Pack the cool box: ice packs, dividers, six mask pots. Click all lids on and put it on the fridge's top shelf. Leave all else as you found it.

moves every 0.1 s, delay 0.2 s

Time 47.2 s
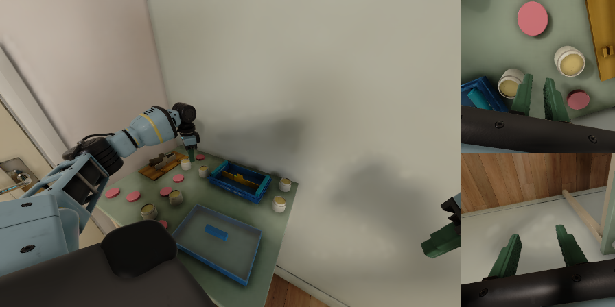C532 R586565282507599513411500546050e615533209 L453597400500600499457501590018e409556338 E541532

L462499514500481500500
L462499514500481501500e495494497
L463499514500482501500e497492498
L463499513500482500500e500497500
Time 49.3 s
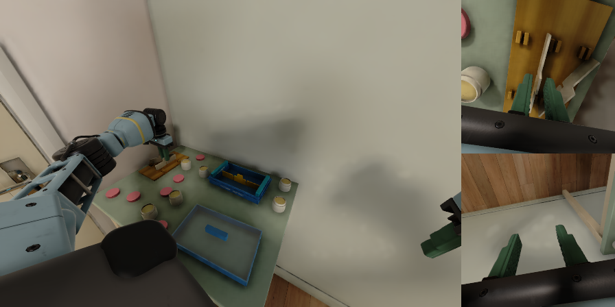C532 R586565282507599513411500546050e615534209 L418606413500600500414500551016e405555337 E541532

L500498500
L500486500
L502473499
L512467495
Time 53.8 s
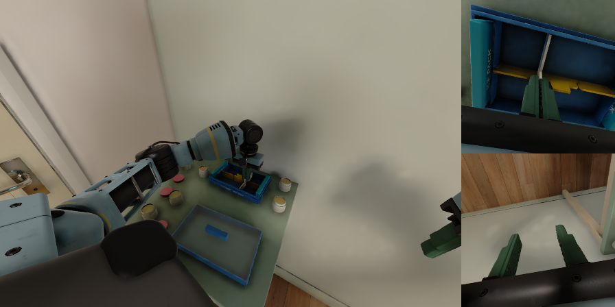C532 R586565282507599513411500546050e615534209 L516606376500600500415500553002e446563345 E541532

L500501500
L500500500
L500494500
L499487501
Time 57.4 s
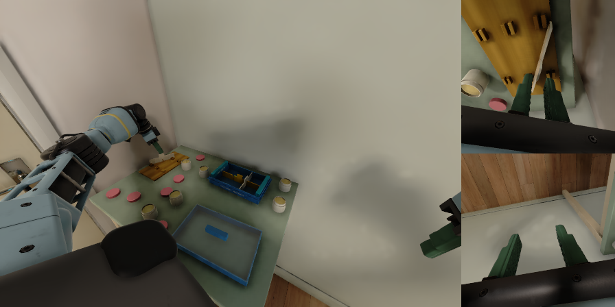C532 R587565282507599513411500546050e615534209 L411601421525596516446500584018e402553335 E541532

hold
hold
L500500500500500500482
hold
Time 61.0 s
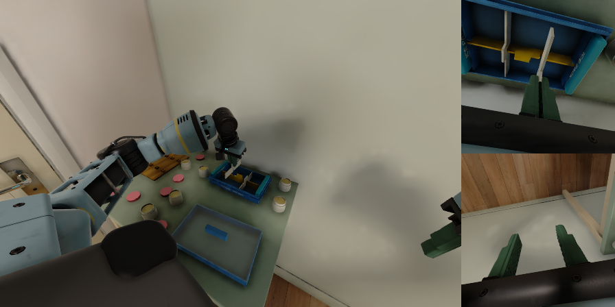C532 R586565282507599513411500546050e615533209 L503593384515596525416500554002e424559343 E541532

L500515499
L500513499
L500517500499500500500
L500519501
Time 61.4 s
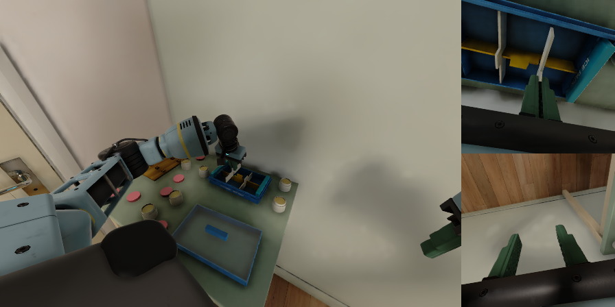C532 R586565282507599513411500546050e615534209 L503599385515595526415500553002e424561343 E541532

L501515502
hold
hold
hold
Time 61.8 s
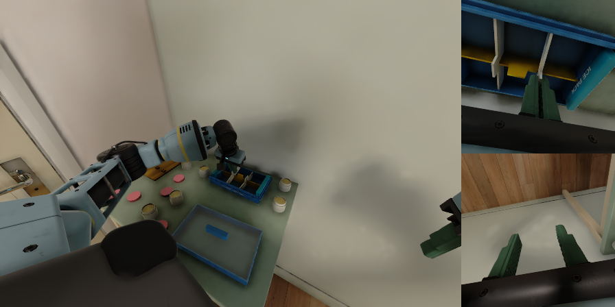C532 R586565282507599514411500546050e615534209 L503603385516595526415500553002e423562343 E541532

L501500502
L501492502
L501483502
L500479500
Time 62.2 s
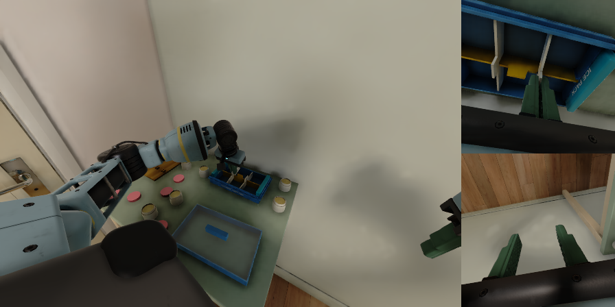C532 R586565282507599513411500546050e615534209 L503603385516595526415500553002e423562343 E541532

L500479499
L500482500
L500489501
L500497500
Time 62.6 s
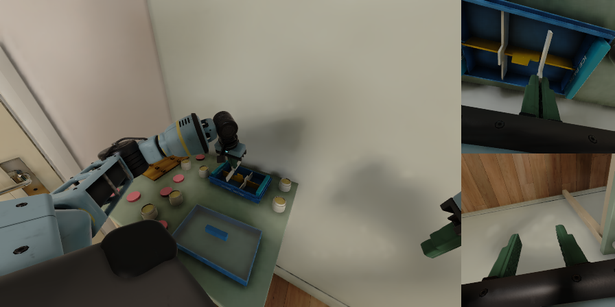C532 R586565282507599513411500546050e615534209 L503595385515596525415500553002e424560343 E541532

hold
hold
L500503500496500502500
L500506501492500505500
L501508501490500507500
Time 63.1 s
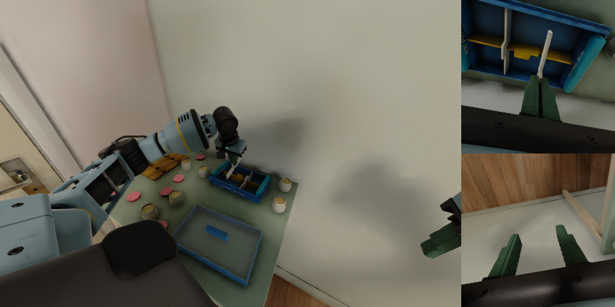C532 R586565282507599513411500546050e615534209 L503592385515596525415500553002e425559343 E541532

L501508501489500507500
L500510500490500506500
L500511500493500504500
L500508500
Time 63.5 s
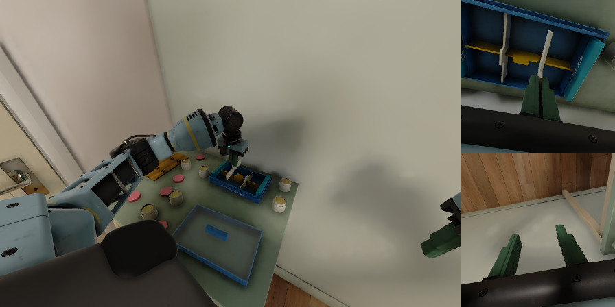C532 R586565282507599513411500546050e615534209 L504595385507599511415500553002e433559345 E541532

hold
hold
hold
L500507500
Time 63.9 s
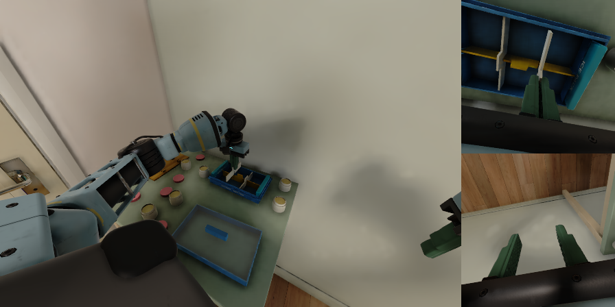C532 R586565282507599513411500546050e615534209 L504598385503600504415501553002e436560345 E541532

L500513500
L499516500
L500514500e499502500
L500508500
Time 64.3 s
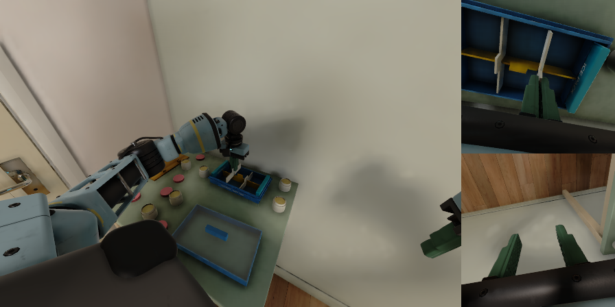C532 R586565282507599513411500546050e615534209 L504601385503600505415500553002e436561345 E541532

L500502500500500500500
hold
hold
L500501500
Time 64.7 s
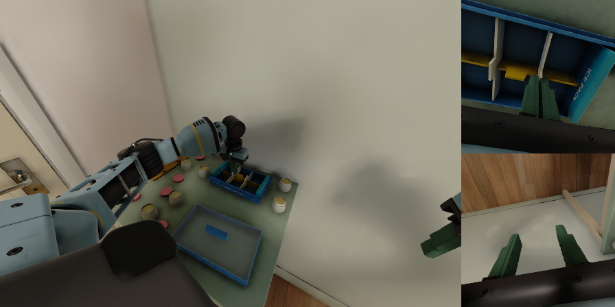C532 R586565282507599513411500546050e615534209 L503605385503600505415500553002e435561345 E541532

L500504500
L500506500
L500505500
L500503500500500500510
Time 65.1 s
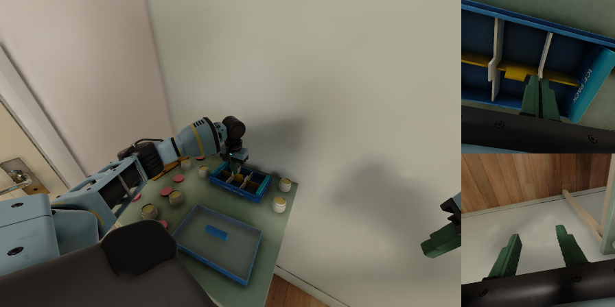C532 R586565282507599513411500546050e615534209 L503606385503600505415500553002e435562345 E541532

L500503500500500500509
L500502500
hold
L500501500
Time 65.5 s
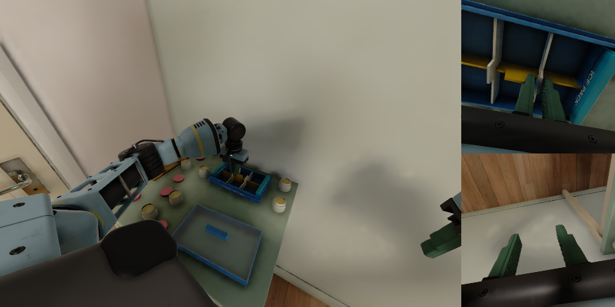C532 R586565282507599513411500546050e615534209 L504607386503600504415500553011e435562345 E541532

L500495500
L501488500
L507481498
L516480496
L530488493501500499500
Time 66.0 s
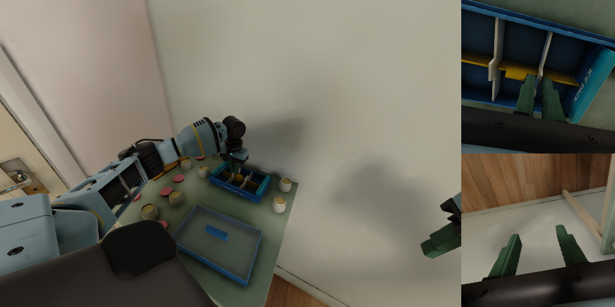C532 R586565282507599513411500546050e615534209 L504604385503600504415500553011e435561345 E541532

L543497490502499499540
L548501488503499499540
L549501488503499499540e539498497
L549501489502499498527e540496495
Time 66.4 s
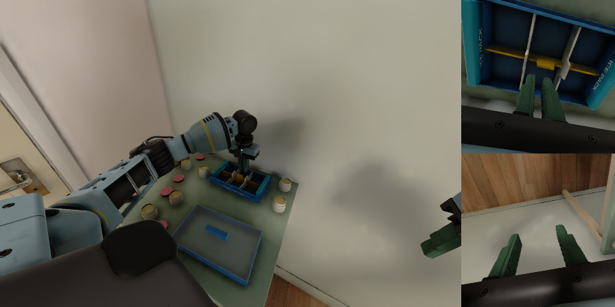C532 R586565282507599513411500546050e615534209 L516599382504600506415500552016e446560345 E541532

L549501489502499498500
L549501488502499498500
L548502488503499499500
L541501490503499499500
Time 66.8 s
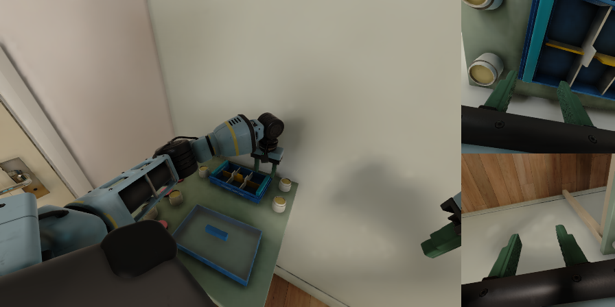C532 R586565282507599513411500546050e615533209 L538599377506599509414500551058e464559343 E541532

L533500492
L518500496
hold
hold
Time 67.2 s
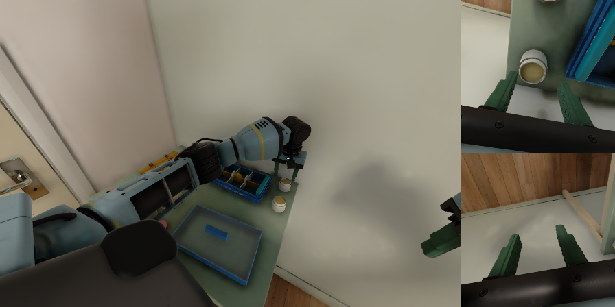C532 R586565282507599513411500546050e615533209 L556600373507599513413500550058e481557337 E541532

hold
L499508500
L499515501500499499500
L499517501
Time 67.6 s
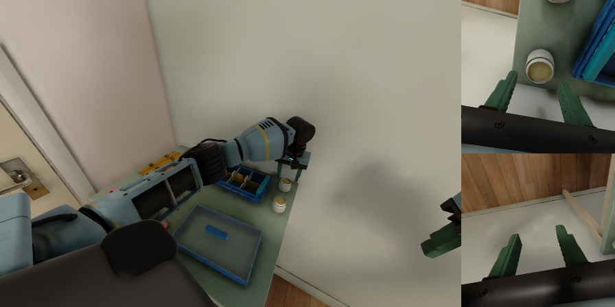C532 R586565282507599513411500546050e615534209 L557600372507599513413500550058e482557336 E541532

L499513501
L500508500
hold
hold
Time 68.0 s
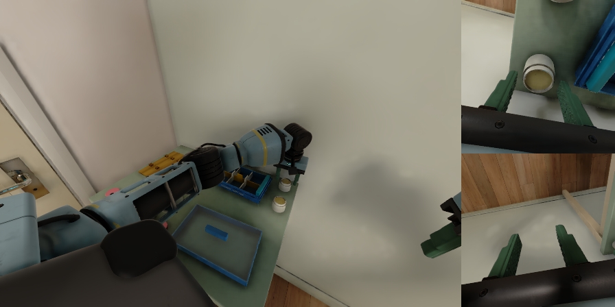C532 R586565282507599513411500546050e615534209 L557606373508599513413501549058e481560336 E541532

L500500500500500500460
L500500500500500500460
L500500500500500500460
L500500500500500500490
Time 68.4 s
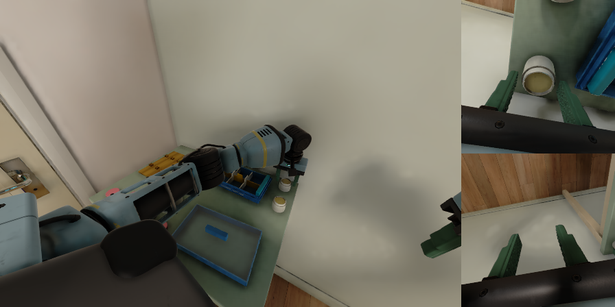C532 R586565282507599513411500546050e615534209 L557607373508599513413501549049e481561336 E541532

L500498500500500500490
L500486500500500500490
L498473501e498484504
L491464503
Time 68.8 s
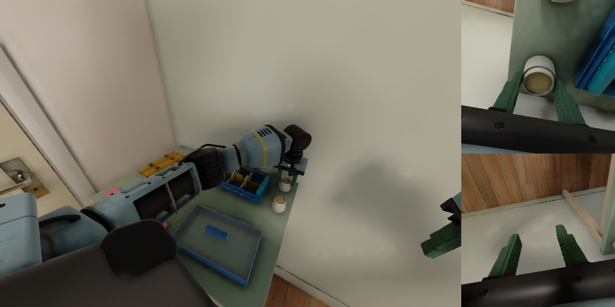C532 R586565282507599513411500546050e615533209 L557606373508599513413501549045e481561336 E541532

L481463506500501500500
L468476511
L457492514500501500500
L453501516500501500500
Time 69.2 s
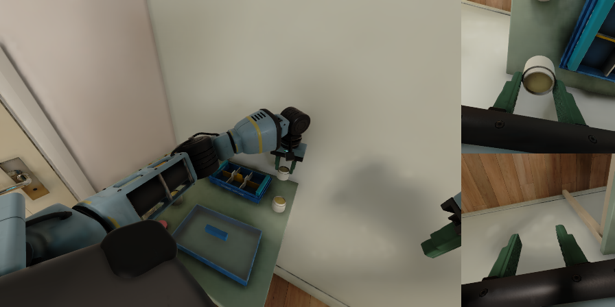C532 R586565282507599513411500546050e615533209 L551591375508599513413501550045e477554339 E541532

L452501516500502500500
L452501516e457501508
L454501515499501501500
L460501513
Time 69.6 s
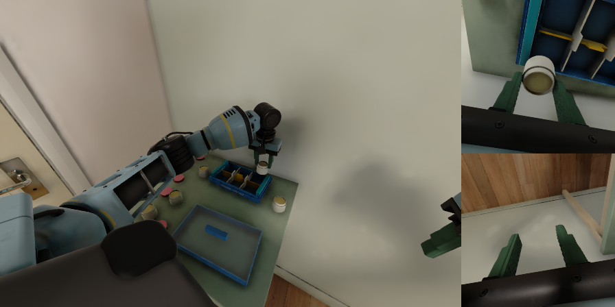C532 R586565282507599513411500546050e615533209 L530591381509599513414501552045e459556344 E541532

L468501510500501500500
L482500506
hold
hold
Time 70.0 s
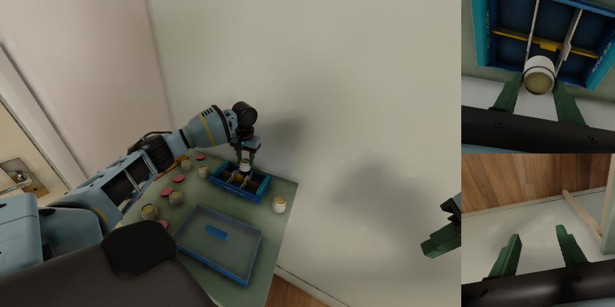C532 R586565282507599513411500546050e615534209 L514591387509599513415501553045e443557346 E541532

hold
L500509502500500501500
L500518504
L501523503
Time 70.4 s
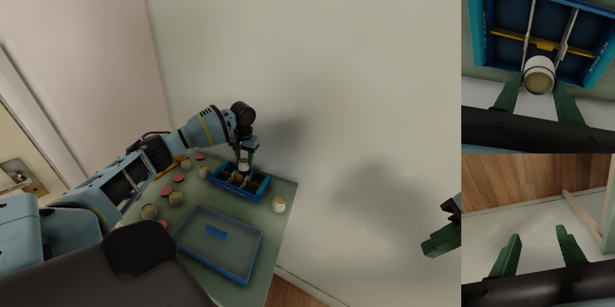C532 R586565282507599513411500546050e615534209 L514592387509599513415501553045e442557346 E541532

L501523501
L500522499
L499520499
L500512500
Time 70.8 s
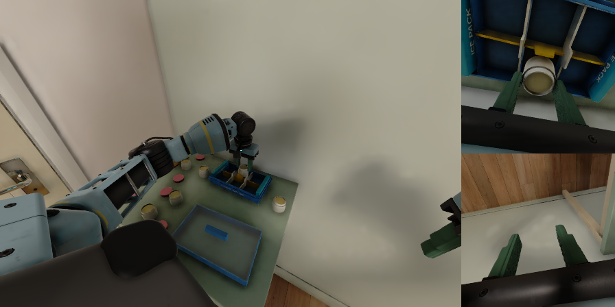C532 R586565282507599513411500546050e615534209 L514602388508599513415500553045e443561345 E541532

L500505500500500500510
L500501500500500500507
hold
hold
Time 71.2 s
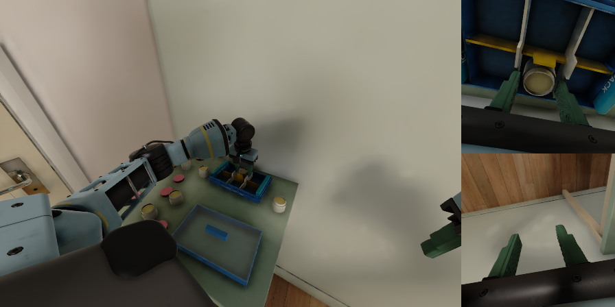C532 R586565282507599513411500546050e615534209 L514606388508599512415500553054e442563345 E541532

L500499500
L500495500
L499489499
L492483496e491490502
L483480491499500501500
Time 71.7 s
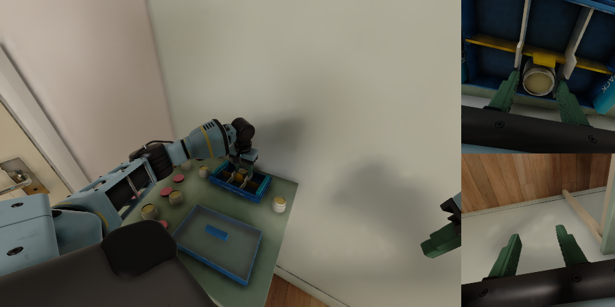C532 R586565282507599513411500546050e615534209 L514605388508599513415500553052e442563345 E541532

L468487483498499501500
L456496477497499501506
L449501475497499502500
L449501474497499502500
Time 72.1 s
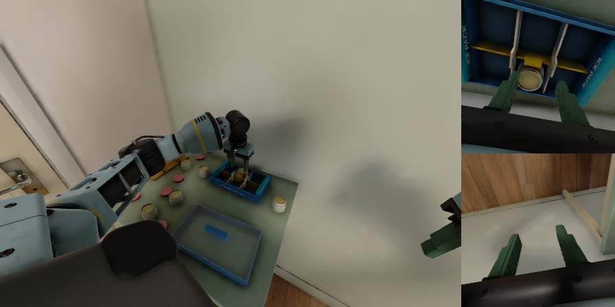C532 R586565282507599513411500546050e615533209 L506598384507599512415500553052e433560345 E541532

L450501473496499502500
L451500473496499502500
L450500474497499502500
L450501474497499502500
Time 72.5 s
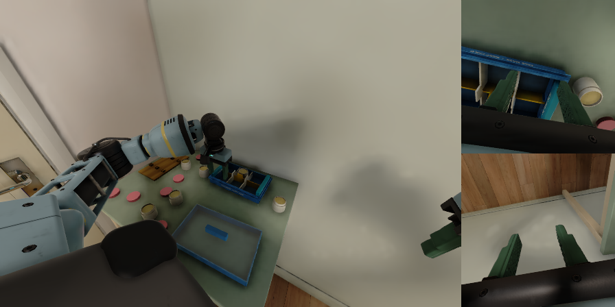C532 R586565282507599513411500546050e615534209 L484599373504600508414500551058e411558339 E541532

L450501474496499502500
L451500474496499502500
L457500477497500502500
L465500482498500501500
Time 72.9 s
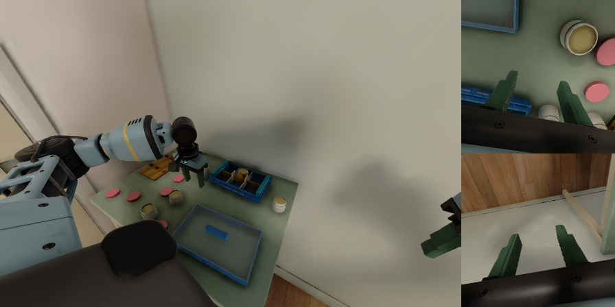C532 R586565282507599513411500546050e615534209 L463599361502600503413500550058e391550328 E541532

L480501490
hold
L500500500499500501500
hold
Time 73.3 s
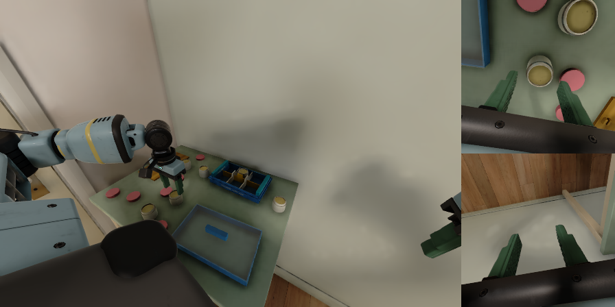C532 R586565282507599513411500546050e615534209 L448599354500600501413500549058e379541317 E541532

hold
L500509502
L500517505500500499500
L500519504
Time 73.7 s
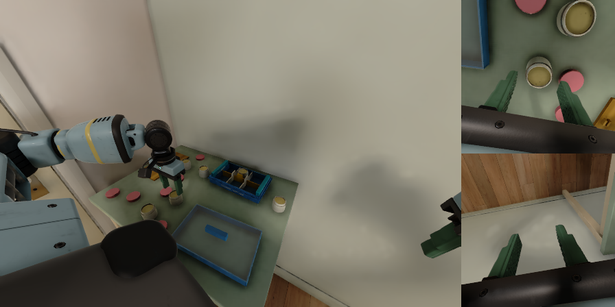C532 R586565282507599513411500546050e615533209 L447599353499600500413500550058e380541317 E541532

L500516502
L500510501
L500503500
hold
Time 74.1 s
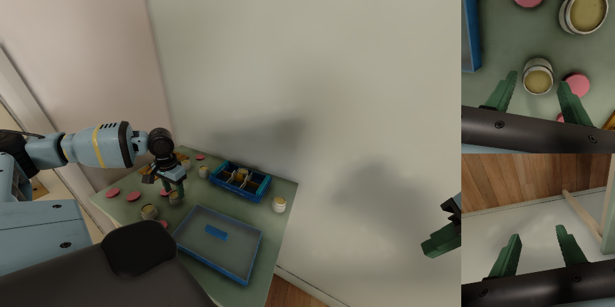C532 R586565282507599513411500546050e615533209 L448607355500600500413500549058e380542318 E541532

L500500500500500500460
L500500500500500500460
L500500500500500500460
L500500500500500500490
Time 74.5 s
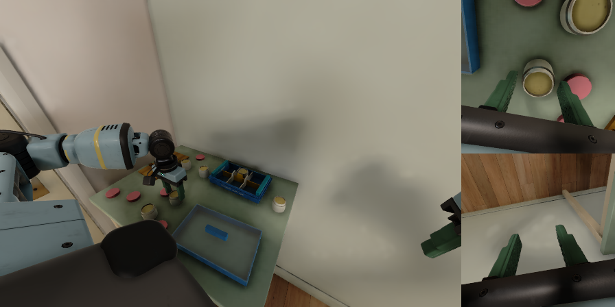C532 R586565282507599513411500546050e615533209 L448607355500600500413500549052e380542318 E541532

L500497500500500500490
L500485500500500500490
L502471501
L510463503
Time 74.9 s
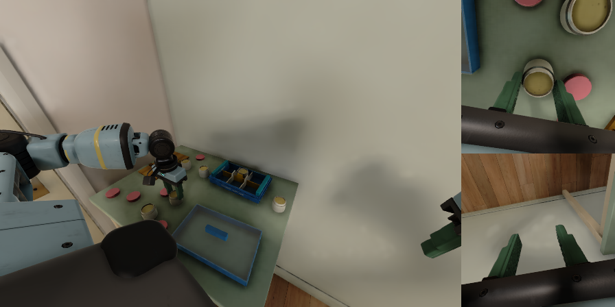C532 R586565282507599513411500546050e615533209 L448607355500600500413500549045e380542318 E541532

L521463506
L535477512
L546493515500501500500e541524536
L551501517e546522534
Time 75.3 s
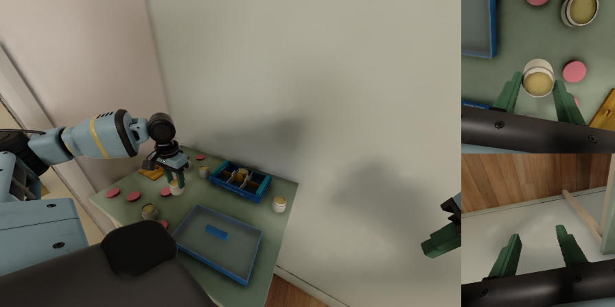C532 R586565282507599513411500546050e615534209 L452593356501600500413500550045e383544321 E541532

L551501517500501500500e548518530
L551502516500501500500e550516526
L551501516e552512522
L551501516501501500500e550509517
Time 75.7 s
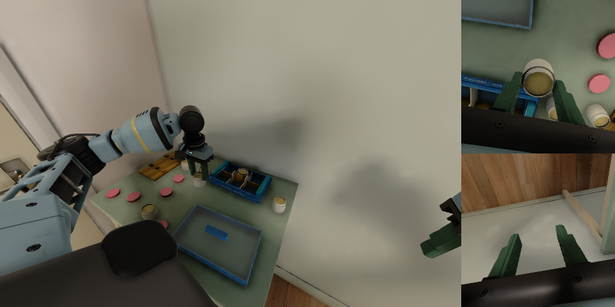C532 R586565282507599513411500546050e615534209 L473591363500600499414500551045e403554336 E541532

L550501516
L544501514500501499500
L535501511
L519501507501501500500
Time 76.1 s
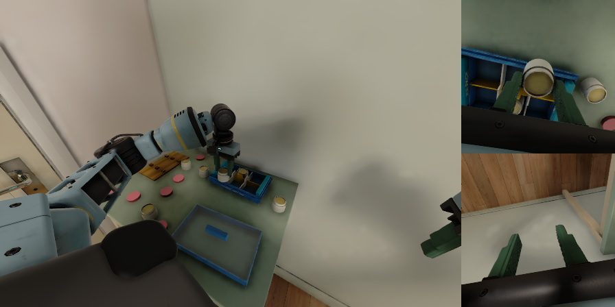C532 R586565282507599513411500546050e615534209 L496591370500600500414500552045e426558344 E541532

hold
L500500500
hold
L500502500
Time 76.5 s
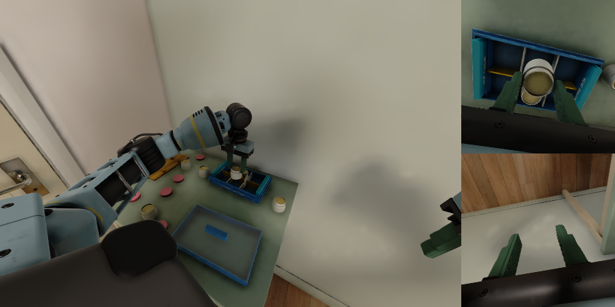C532 R586565282507599513411500546050e615533209 L505591373500600500415500553045e436558345 E541532

L500509501
L500518502500500499500
L500523501
L500523500
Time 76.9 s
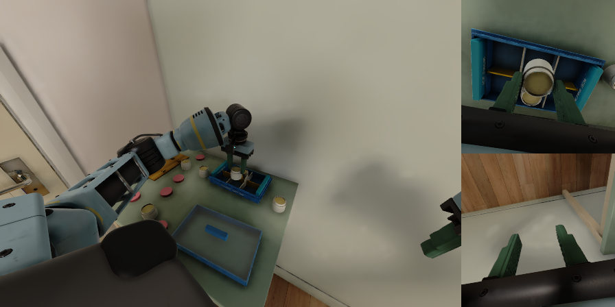C532 R586565282507599513411500546050e615534209 L505593374500600500415500553045e436559345 E541532

L501522500
L501520500
L500512499
L500505499500500500510
